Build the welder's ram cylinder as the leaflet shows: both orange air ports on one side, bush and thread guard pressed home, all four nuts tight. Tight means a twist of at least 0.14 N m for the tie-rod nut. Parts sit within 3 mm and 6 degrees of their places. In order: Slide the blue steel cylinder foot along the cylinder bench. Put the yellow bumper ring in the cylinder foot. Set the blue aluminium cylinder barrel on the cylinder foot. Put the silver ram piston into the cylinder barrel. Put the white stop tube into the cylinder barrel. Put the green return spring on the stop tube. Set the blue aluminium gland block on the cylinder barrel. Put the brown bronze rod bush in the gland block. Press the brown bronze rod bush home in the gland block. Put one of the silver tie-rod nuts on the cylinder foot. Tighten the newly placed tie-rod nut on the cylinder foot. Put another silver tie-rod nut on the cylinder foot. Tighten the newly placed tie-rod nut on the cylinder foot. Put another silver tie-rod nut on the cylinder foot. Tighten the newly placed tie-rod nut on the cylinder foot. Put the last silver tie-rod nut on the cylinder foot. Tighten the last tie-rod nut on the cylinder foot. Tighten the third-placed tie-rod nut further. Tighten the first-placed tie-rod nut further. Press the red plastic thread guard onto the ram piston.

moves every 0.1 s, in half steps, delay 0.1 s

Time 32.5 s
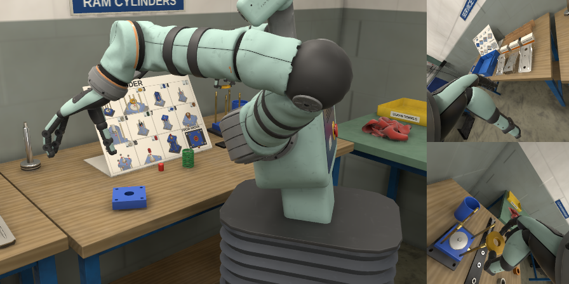C519 R514596686507600499588494547023t513515591i514563591m505538552e552539639 L445567429500600500600500503081t513510603i518411604m503410605e535527395

R512502543504504499500
R507500519
hold
R502496500
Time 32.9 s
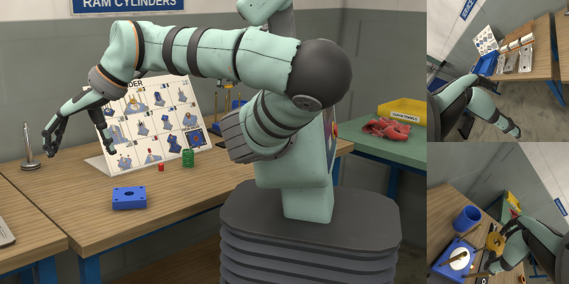C519 R516597694508600500590493544023t513515591i514563591m505538552e550541640 L445567429500600500600500503081t513510603i518411604m503410605e535527395

hold
hold
R500508498
R498520498
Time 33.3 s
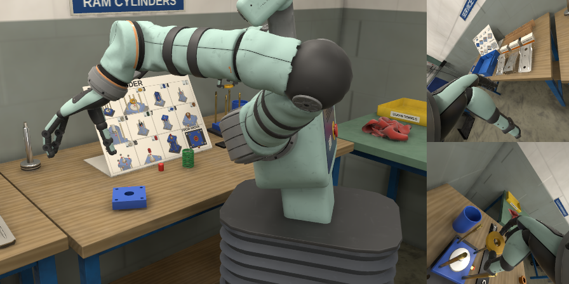C519 R515598694508600501590493544023t513515591i514563591m505538552e550541640 L445567429500600500600500503081t513510603i518411604m503410605e535527395

R498530498
R500540498
R502552498
R502562500
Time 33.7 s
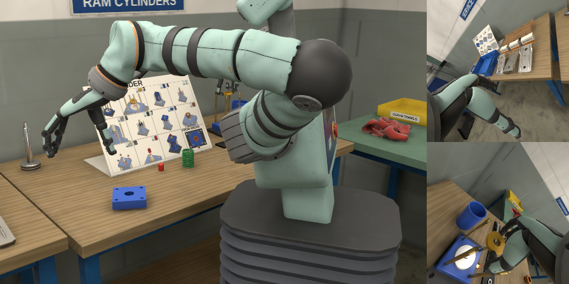C519 R515608694508600501589493544023t513515591i514563591m505538552e548545641 L445567429500600500600500503081t513510603i518411604m503410605e535527395

R502566500
R502564498
R502554498
R502542498
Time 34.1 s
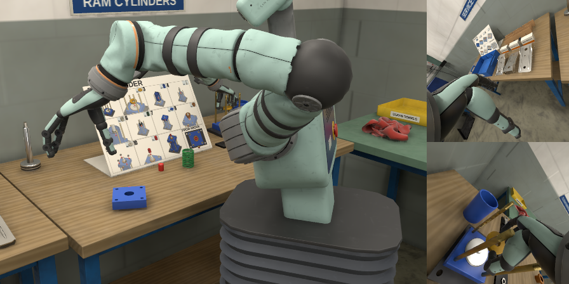C519 R515623694508600501590493544023t513515591i514563591m505538552e545551642 L445567429500600500600500503081t513510603i518411604m503410605e535527395

R502532498
R502522500
R502510500
R502500498
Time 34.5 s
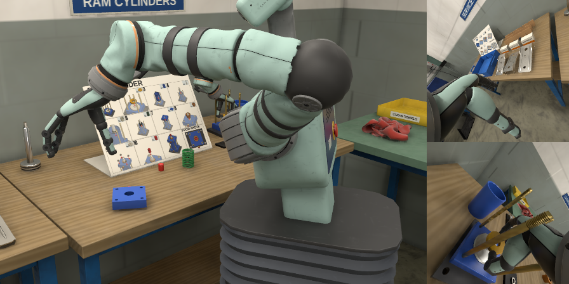C519 R515629695508600501590493544023t513515591i514563591m505538552e543553642 L445567429500600500600500503081t513510603i518411604m503410605e535527395

hold
hold
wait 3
R500494498
hold
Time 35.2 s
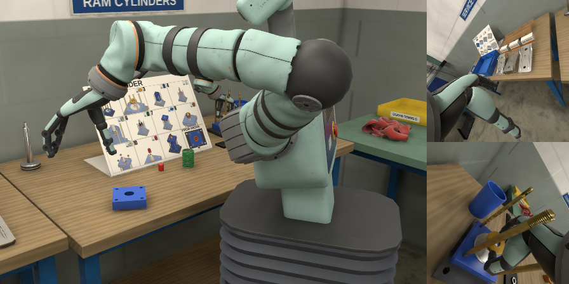C519 R515629694508600501590493544023t513515591i514563591m505538552e543553642 L445567429500600500600500503081t513510603i518411604m503410605e535527395

R502496498t501504499i500495499
hold
hold
hold
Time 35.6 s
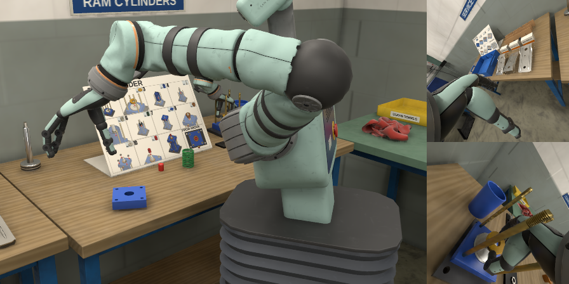C519 R515629694508600501589493544023t513515591i513563591m505538552e543553642 L445567429500600500600500503081t513510603i518411604m503410605e535527395

hold
hold
R502502498500502500500
R502508498
R502510498
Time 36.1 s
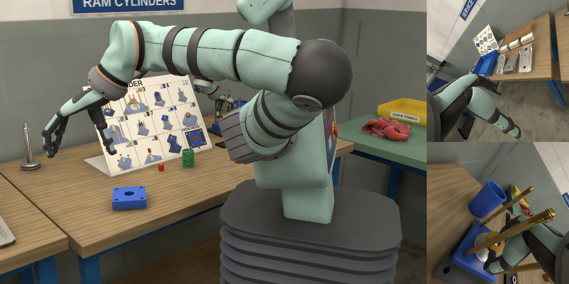C519 R515630694508600500590493543023t514515591i513563591m505538552e543554642 L445567429500600500600500503081t513510603i518411604m503410605e535527395

R502510498
R502510498
R502508500
R502508500
